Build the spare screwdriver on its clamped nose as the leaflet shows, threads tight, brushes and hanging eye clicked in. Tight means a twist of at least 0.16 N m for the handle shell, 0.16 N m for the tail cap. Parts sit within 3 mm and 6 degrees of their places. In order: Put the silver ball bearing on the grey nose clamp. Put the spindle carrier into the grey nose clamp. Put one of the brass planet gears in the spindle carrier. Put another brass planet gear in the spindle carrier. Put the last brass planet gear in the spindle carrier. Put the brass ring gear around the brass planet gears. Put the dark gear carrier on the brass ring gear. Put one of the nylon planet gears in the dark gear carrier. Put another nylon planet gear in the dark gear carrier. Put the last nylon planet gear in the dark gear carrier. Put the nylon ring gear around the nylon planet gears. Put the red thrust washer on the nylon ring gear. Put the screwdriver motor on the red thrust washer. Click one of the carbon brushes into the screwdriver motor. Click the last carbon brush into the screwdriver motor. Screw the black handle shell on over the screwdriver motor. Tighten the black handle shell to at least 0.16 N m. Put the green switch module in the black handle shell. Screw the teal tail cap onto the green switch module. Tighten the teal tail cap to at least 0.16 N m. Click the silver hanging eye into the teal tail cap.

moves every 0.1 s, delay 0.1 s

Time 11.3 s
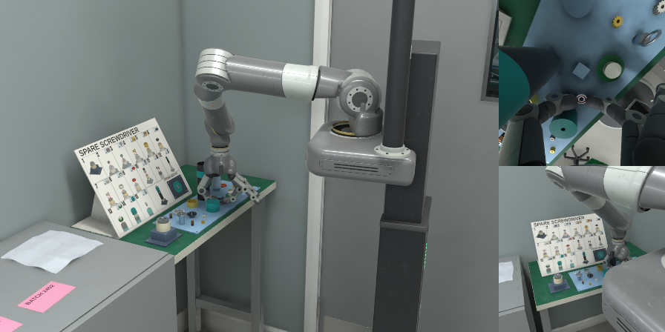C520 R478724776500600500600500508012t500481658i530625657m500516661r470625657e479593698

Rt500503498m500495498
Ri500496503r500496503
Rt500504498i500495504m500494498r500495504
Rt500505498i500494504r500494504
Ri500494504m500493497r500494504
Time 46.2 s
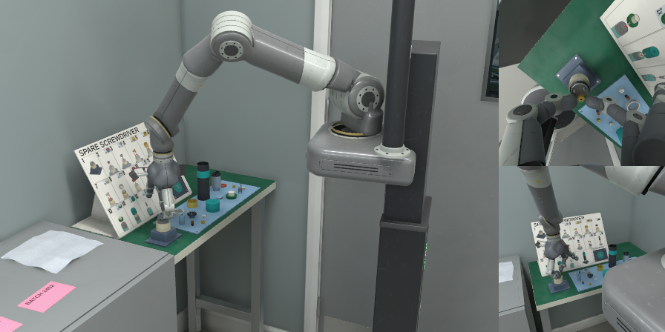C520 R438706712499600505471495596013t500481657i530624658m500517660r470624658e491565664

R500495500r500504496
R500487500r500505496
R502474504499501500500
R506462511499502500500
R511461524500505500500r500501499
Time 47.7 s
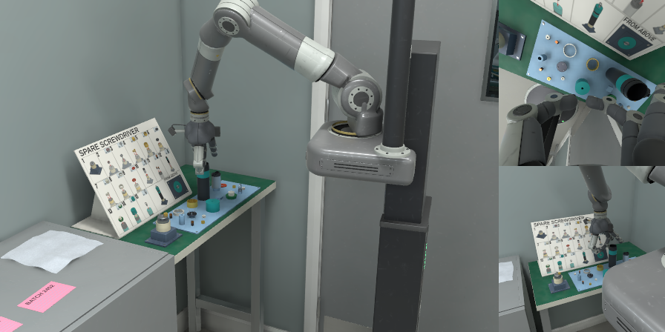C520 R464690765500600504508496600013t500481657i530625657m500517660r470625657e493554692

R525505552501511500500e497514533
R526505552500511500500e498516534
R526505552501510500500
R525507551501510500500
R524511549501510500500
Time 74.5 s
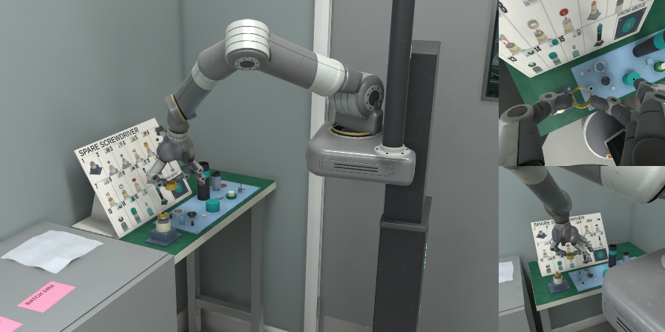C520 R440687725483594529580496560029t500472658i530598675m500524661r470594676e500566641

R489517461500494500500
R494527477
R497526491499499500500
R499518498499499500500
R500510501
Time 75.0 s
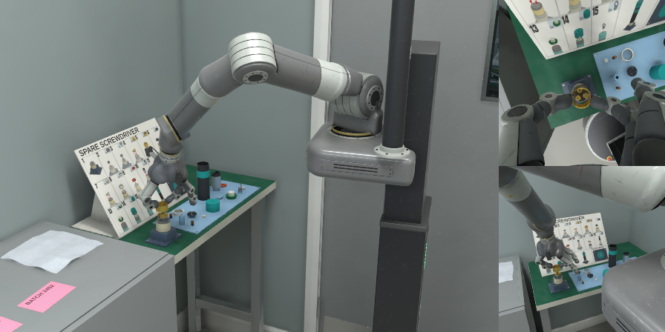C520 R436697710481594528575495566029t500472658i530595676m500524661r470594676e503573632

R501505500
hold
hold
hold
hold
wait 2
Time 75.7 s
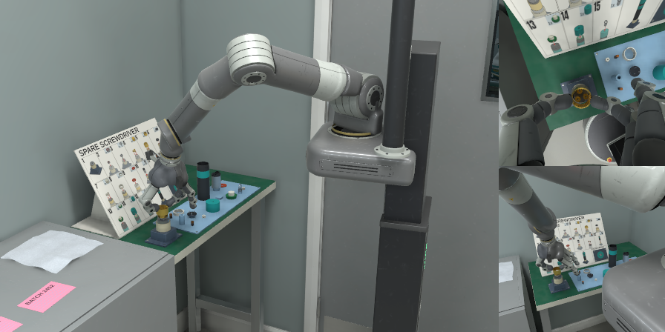C520 R436700710481594528575496566029t500472658i530595676m500524661r470594676e502574633

hold
R500500500499500499500
hold
R500501501499500499500
R500502500
R500503500
R500503500
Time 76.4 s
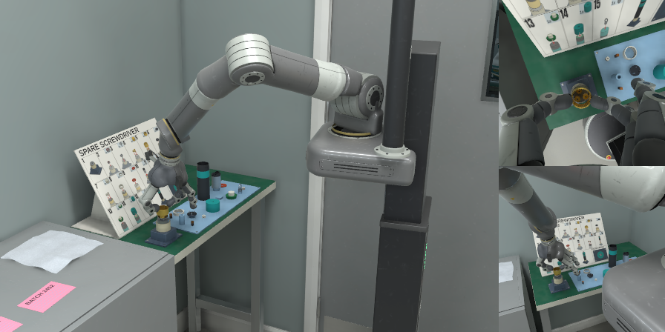C520 R436700710482595526575495566029t500472658i530595676m500524661r470594676e501574634

R500504500
R500504500
hold
hold
hold
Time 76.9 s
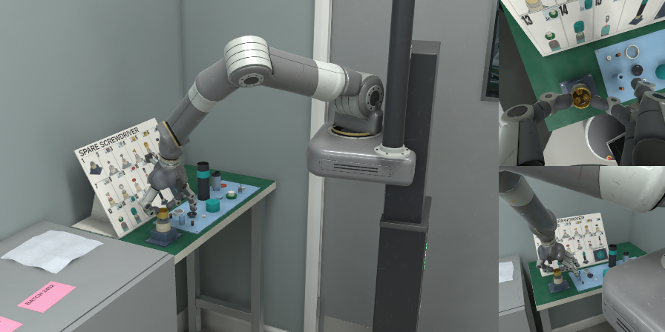C520 R436702710482595526575495566029t500472658i530595676m500524661r470594676e501575634

R500504500
R500507500
R500506500
R501503500
R501502500
hold
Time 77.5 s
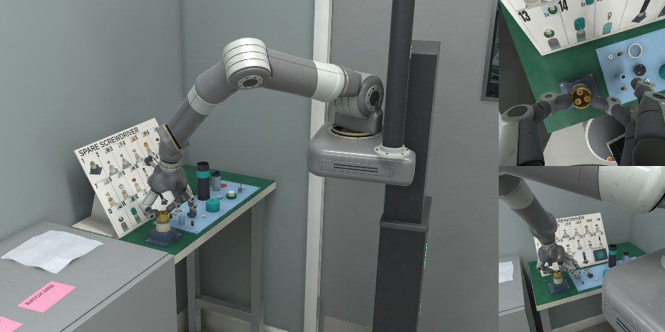C520 R436705710482595526575495567029t500472658i530595676m500524661r470594676e500576635

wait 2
Rt500503499m500495498
Rt500501500m500499500
Rt500498500m500502500
Rt500497500m500503500
Rt500495500m500505500
Ri500507497m500505500r500507497
Rt500498500i500517491r500517491
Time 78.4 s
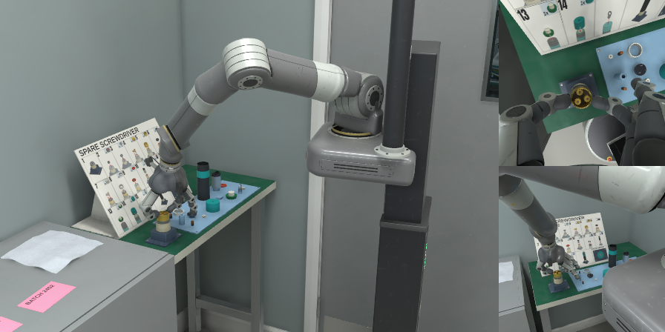C520 R436705710482595526575495566034t500470658i530595676m500527661r470594676e500576635

Ri500517490m500501499r500517490
Ri500514490r500516489
Ri500512491r500515489
Ri500511491
Ri500508493r500507494
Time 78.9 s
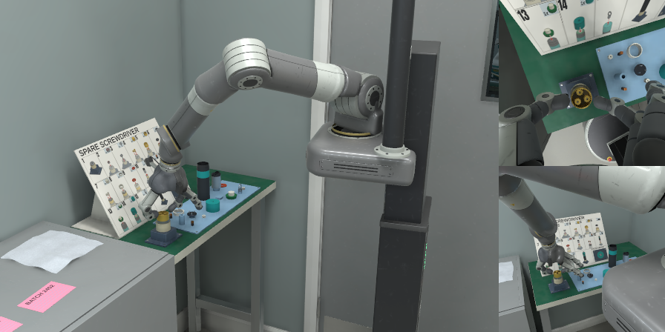C520 R436705710482595526575495566039t500468658i530616664m500530660r470617663e500576635

Rr500503497
Ri500503498
hold
R500496501
R501488502499501500500
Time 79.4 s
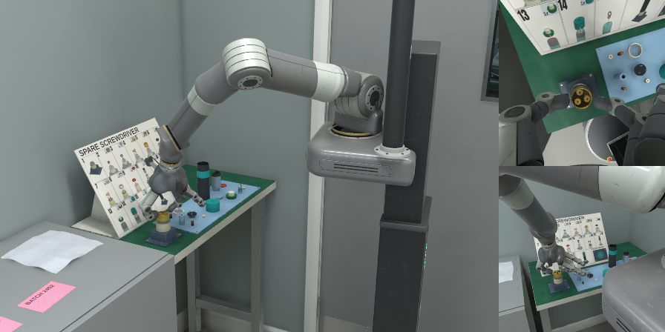C520 R436705710482595526575495566039t500468658i530625657m500529660r470624657e500576635

R506485512497506499500t500502499m500498499
R513491529494515497500t500504498i500497502m500495498r500496503
R519499543491522495500t500501500i500499500m500499500r500501500
R522504550489525495500t500502499i500498502m500497499r500498502
R524507552488526496500t500500501i500502498m500500501r500502499e473508549
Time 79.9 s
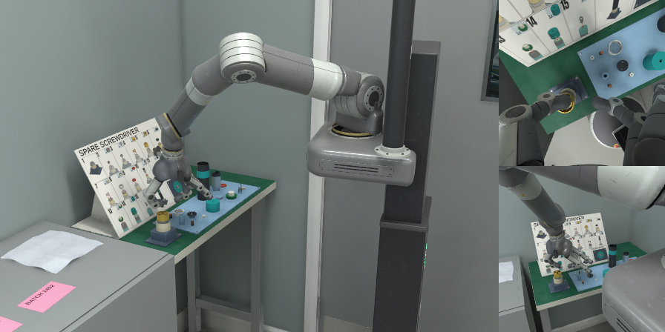C520 R442700721491597521586497550033t500470657i530622659m500527659r470623658e496574643

R525509552487526498500t500502499i500498502m500497499r500498502e475509555
R522515546489523499500t500501501i500500499m500501501r500501499
R516524535492518500500i500505496r500501499
R511527521495511500500i500505496
R505523509498505500500i500505496
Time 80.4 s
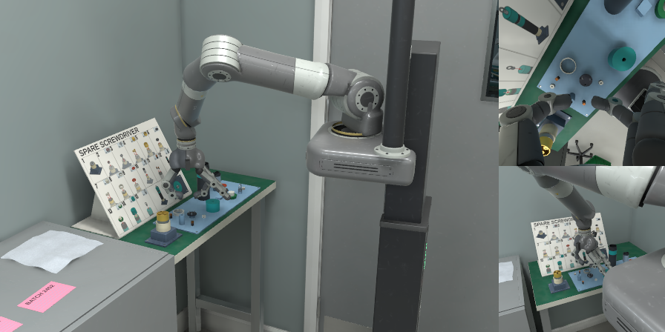C520 R453706744500600503599499511032t500471658i530619662m500526659r470623658e483581670

R501515502
R500507500
R500503500
hold
Ri500502498
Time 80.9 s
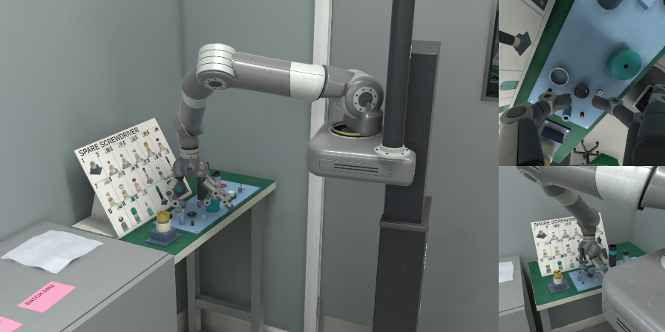C520 R455716748500600500600500504033t500471658i530623658m500527660r470624657e481586674

hold
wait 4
R501507500
R501514500
R500515500
R500512501
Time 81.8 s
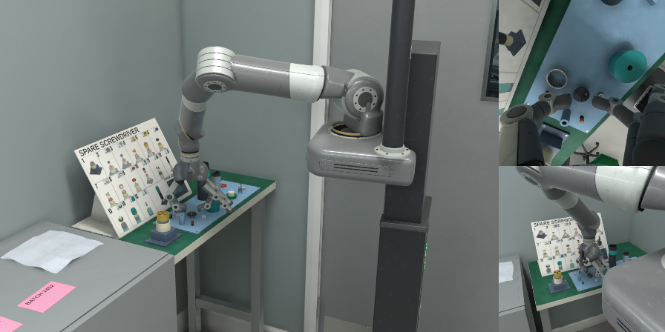C520 R455720748500600500600500504033t500471658i530623659m500527660r470624657e480588675

R500507500
hold
hold
Rt500504499i500502498m500496500
Rt500505499m500495500
Rt500505500m500495500
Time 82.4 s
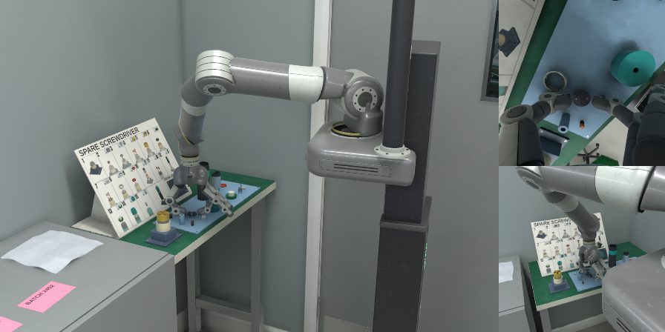C520 R455722748500600500600500504032t500471658i530623659m500527660r470624657e480590676

Rm500495500
Rt500498500m500499500
Rt500500499i500501499m500497499r500498502
Rt500501498i500497503m500496498r500493506
Ri500494505
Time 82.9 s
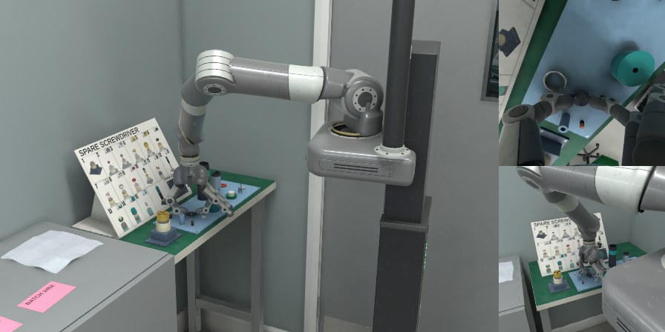C520 R455722748500600500600500504024t500474658i530622660m500522660r470624657e480590676

Rt500503499i500493505m500495498r500492506
Ri500494505r500492506
Ri500494504r500492506
Ri500493504r500492505
R500499500i500495503r500494504
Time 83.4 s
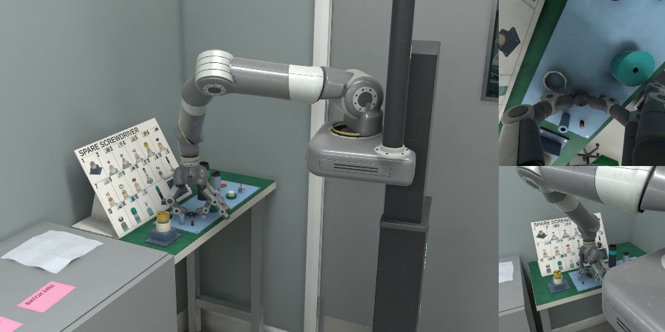C520 R455722748500600500600500504024t500474658i530613667m500521660r470612667e480590676

R500498500i500494503r500495503
R500494500i500493504r500495503
R500490500
R499481499
R497472495
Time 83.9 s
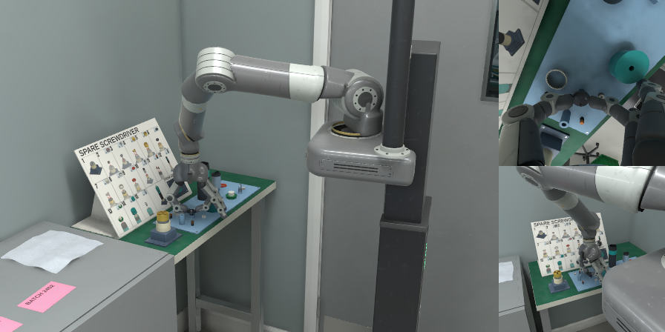C520 R455719748500600500600500504023t500474658i530602673m500521660r470603672e480588675

R490469481i500498501r500498501
R483472466499500500500e511483468
R479476457
R478479454
R477479454
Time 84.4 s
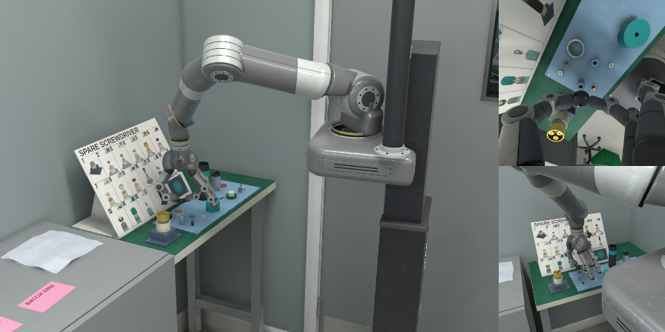C520 R448705735500600500600500504023t500474658i530600674m500521660r470602673e485579663

R477481454r500498501
R479489459500499500500
R483500466
R491508481
R497511493
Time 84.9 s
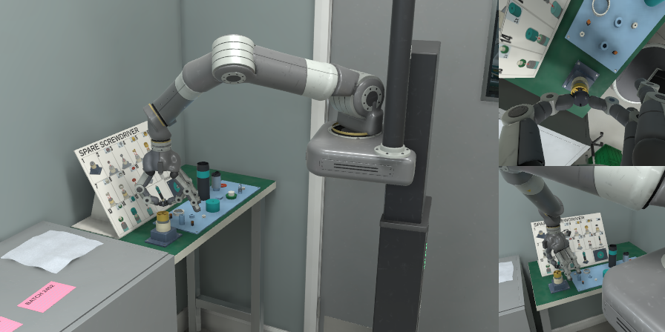C520 R437698710500600500600500504023t500474658i530600674m500521660r470600674e492576648

R500509500
R500504501
R500501501
hold
hold
R500500500
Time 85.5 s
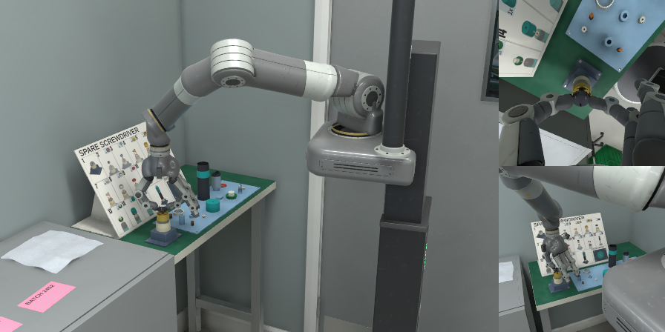C520 R436701710500600500600500504023t500474658i530600674m500521660r470600674e491579648

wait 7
R501501500500499500500
R501501500500498499500
R501502500
R500502500
R500503500
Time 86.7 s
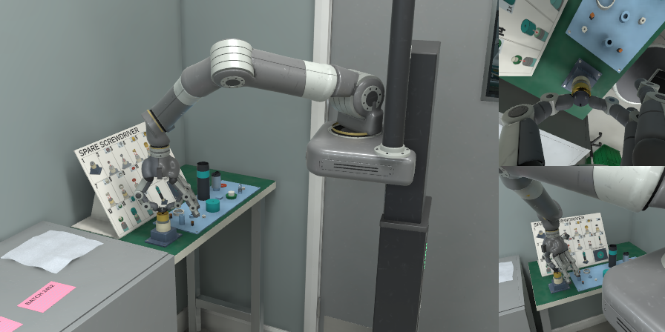C520 R437702710501600500600499506023t500474658i530600674m500521660r470600674e491579648

R500503500
R500504500
R500504500
hold
R500501500
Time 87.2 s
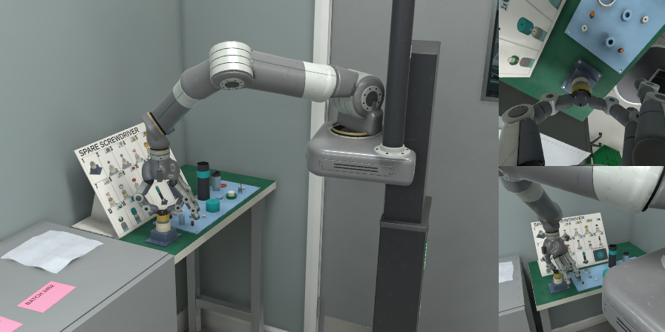C520 R437704710501600500600499506023t500474658i530600674m500521660r470600674e490580648

hold
hold
Rm500497499
Rt500501500m500499500
Rt500499500m500501500
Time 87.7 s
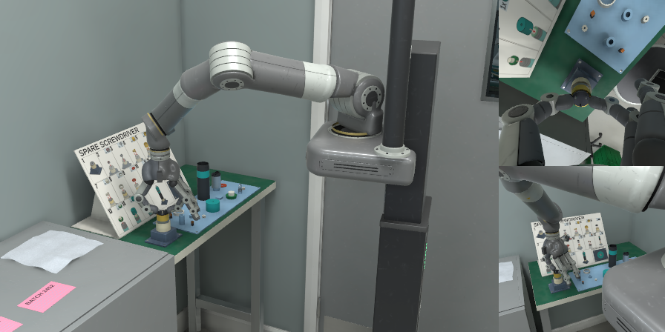C520 R436704710501600500600499506024t500474658i530600674m500521660r470600674e490580648

Rt500497500m500502500
Rt500496500m500504500
Rt500496500m500504500
Rt500496500
Rm500502500
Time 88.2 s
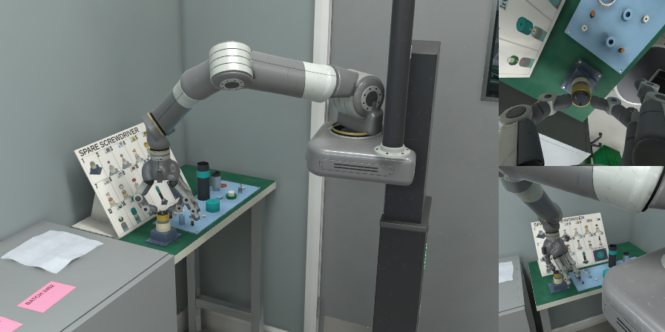C520 R437704710501600500600499506029t500472657i530600674m500524660r470600674e490580648

Rt500499500i500508495m500502500r500508495
Rt500501500i500516490r500516490
Ri500518488r500516490
Ri500515489r500515490
Ri500510493r500510492
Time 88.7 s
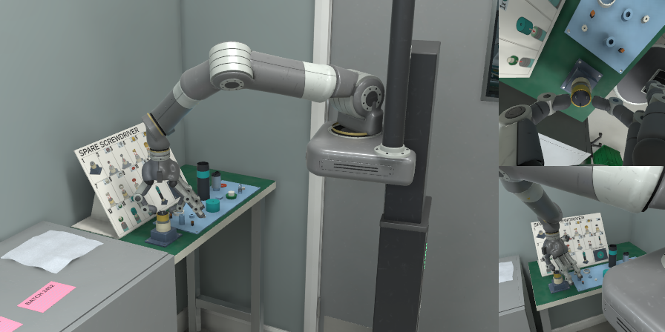C520 R437704710501600500600499506033t500470657i530614665m500527660r470614666e490580648

Ri500506495
Rr500504497
R500499500r500504496
R500491500i500501499r500503497
R502481502t500504500m500496500e505491496
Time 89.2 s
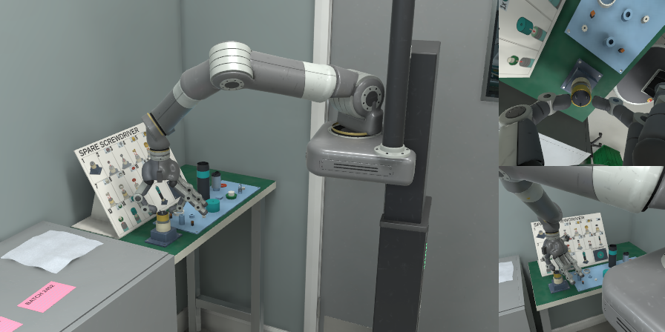C520 R437704710501600500600499506033t500471657i530624657m500527660r470624658e490580648

R508472513500501500500t500507501m500493500e506483501
R516470526501502500500t500502500i500498502m500497499r500498502
R524480540500504500500t500501500i500501500m500498500r500500501
R530492549500506500500t500503500m500495500
R531498551500506500500m500496500
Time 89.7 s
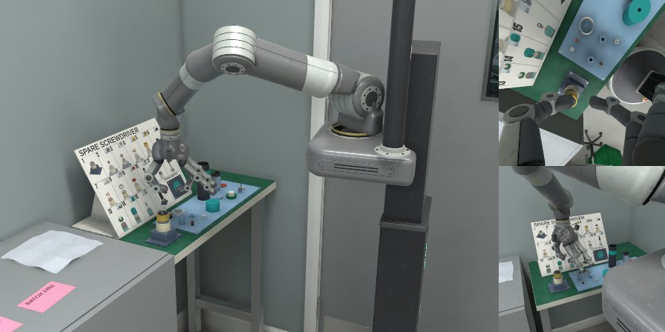C520 R445692723500600500600500501024t500474658i530625657m500522660r470625657e492571652

R531497551500505500500t500504500m500496500
R532497552500505499500t500504500r500501499
R531497552500506500500t500500499i500501499m500499500e491500536
R531497551500506500500t500502498i500499501m500496498r500498501
R532497551500506500500t500500499i500502498m500499500r500501498
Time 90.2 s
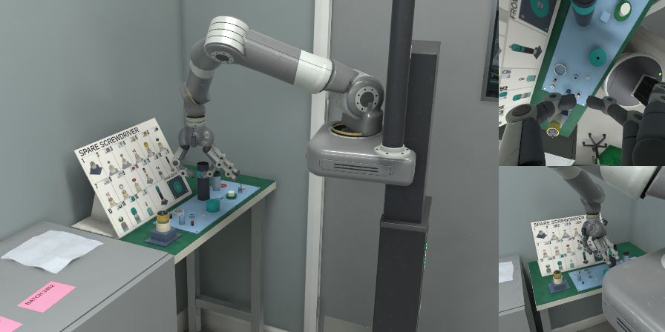C520 R462690752500600500600500491016t500479658i530623659m500517660r470623659e487568670

R532497551500506500500t500502500i500500499m500497499r500501499
R532497552501505500500t500502501i500502498m500501501r500506495
R531497551501505500500t500501500m500499500r500505496
R531498550500506500500t500501500i500505496m500502501r500505496
R530500550500506500500i500505496
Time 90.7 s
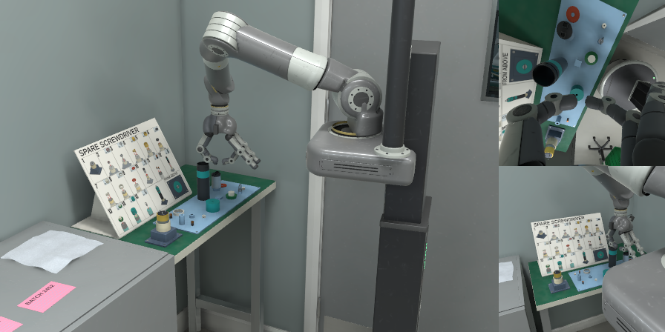C520 R479689780500600500598500480012t500480657i530621660m500515659r470623659e486568694

R530504549501505500500e502513542
R528513544501505500500i500501499
R524521538500504500500i500501499r500502498
R518530531500503500500
R513537522501503500500i500502498
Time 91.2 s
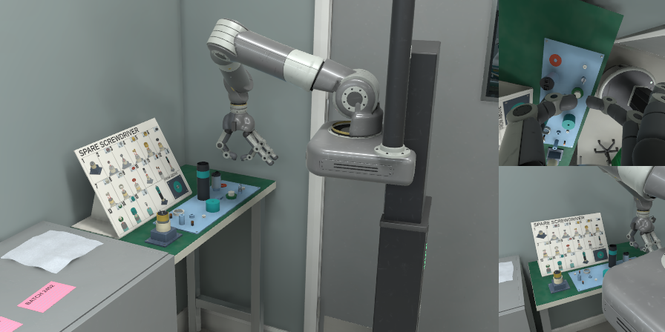C520 R494695805500600499596500472013t500481657i530623658m500517660r470623659e487576718

R508540512r500503497
R504538506
R501531503
R501522501
R500512499
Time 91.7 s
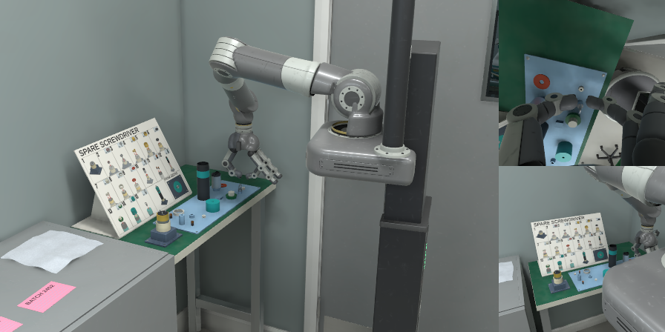C520 R497714810500600499595500470013t500481657i530623659m500517660r470623659e488590729

R500505499
hold
hold
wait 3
R500508500
R499515499500501500500e498513500
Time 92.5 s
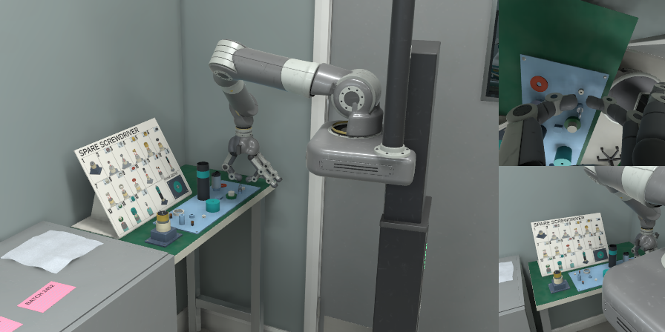C520 R497717810500600500595500470013t500481657i530623659m500517660r470623659e487592729

R500516499
R500512500
R500506500
R500502500
hold
